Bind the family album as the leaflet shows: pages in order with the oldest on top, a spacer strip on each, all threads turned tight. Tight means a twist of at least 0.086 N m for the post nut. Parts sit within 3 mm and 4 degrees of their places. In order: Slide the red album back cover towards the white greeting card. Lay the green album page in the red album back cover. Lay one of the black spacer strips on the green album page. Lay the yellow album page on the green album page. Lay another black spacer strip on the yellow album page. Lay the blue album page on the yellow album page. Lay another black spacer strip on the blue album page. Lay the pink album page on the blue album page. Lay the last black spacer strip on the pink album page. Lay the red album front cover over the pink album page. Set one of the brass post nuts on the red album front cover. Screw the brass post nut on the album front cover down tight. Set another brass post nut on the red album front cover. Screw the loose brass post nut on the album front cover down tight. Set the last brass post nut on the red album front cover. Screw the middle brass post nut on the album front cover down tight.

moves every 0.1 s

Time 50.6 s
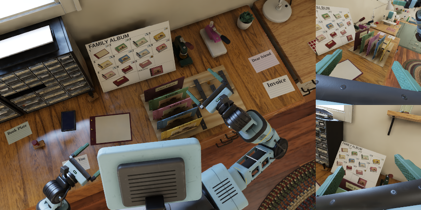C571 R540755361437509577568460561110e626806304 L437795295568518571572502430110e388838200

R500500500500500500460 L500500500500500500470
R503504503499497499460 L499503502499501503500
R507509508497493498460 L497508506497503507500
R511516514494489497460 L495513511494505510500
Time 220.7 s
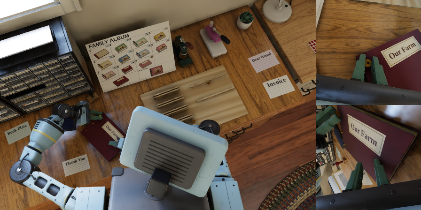C571 R442846315424561523558579483025e559818322 L428847352570571509513500401016e362799274

hold
hold
hold
L499500500499500502500
L499501501499499506500
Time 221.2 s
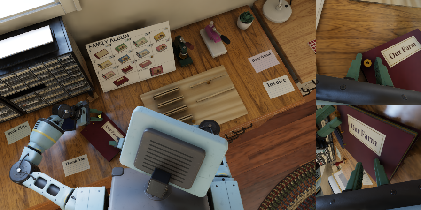C571 R442846315424561523558579483025e559818322 L427847352569571510513501401029e362798274

L500501501498500511500
L500501500498500514500
L500501500498500516500
L499501499497500517500
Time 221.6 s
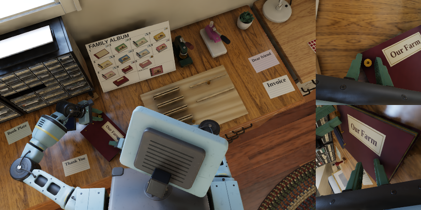C571 R442846315424561523558579483025e559818322 L427848352554583508513501401029e363796278

L498501500497500518500e506489514
L499501500497500518500
L499501501498500517500
L498501500498500517500
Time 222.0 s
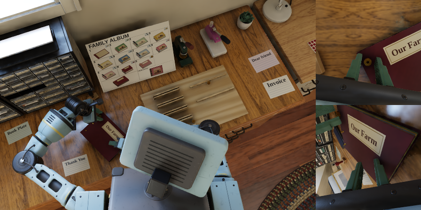C571 R442846315424561523558579483025e559818322 L427848352531595505513501401029e367792285

L498501500497500517500
L498501500497500517500
L499501500498500515500
L499501500498500512500
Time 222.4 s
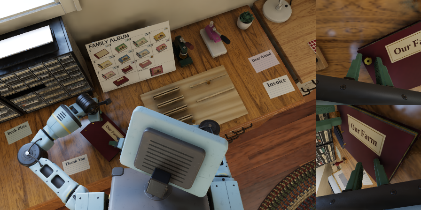C571 R442846315424561522558579483025e559818322 L426848352507600502514501401029e372790292

L499500500498489507500
L499500500499469503500
L499500500500454501500e501498501
L500501500500449500500
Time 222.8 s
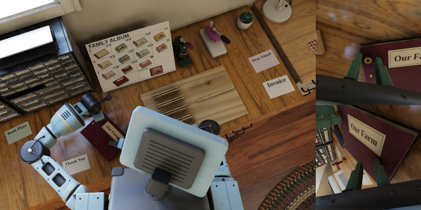C571 R442846315424561523558579483025e559818322 L426848352500600501551501414029e373790294

L500501501500448499500
L500501500500448499500
L500500500500448500500e499499499
L500500500500448500500
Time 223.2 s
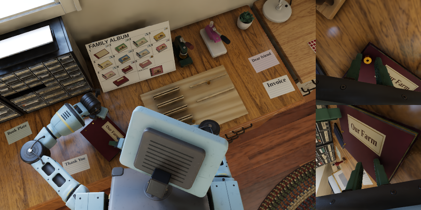C571 R442846315424561523558579483025e559818322 L426848352500600501596500473029e373790294

L500500501500449500500
L500501500499449499500
L500500500500448499500e499498499
L500500500500448500500
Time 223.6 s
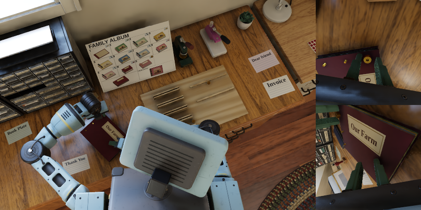C571 R442846315424561522558579483025e559818322 L426848352501600501588499548029e373790294

L500500501500449500500
L500501500499449500500
L500500500499448500500
L500500500500448500500e499499499
